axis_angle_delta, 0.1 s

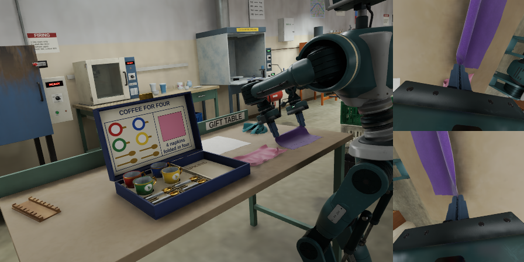R 410 -284 53, -38 9 -92, 92 -4 -39, 2. L 421 -50 52, -39 -6 -92, -92 3 39, 2. Base. Camera -377 1126 449, 75 -62 -24, -66 -75 -10

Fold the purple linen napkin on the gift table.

right position: 1.2 -0.1 -1.0; rotation: 0.09 0.99 0.04 1.4; gripper: 0.0
left position: 1.2 0.0 -1.0; rotation: 0.05 1.00 0.00 1.8; gripper: 0.0
base: 0.0 0.0 0.0
